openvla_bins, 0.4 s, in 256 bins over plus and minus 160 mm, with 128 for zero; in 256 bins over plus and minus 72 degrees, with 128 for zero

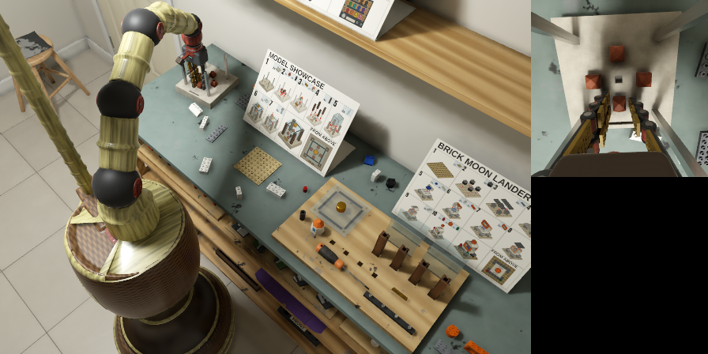R -272 -389 1820, 1 59 81, 81 46 -35, 32. Base. Camera 1298, -1 -59 -81

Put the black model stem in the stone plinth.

129 130 127 128 128 128 61 128 128 128
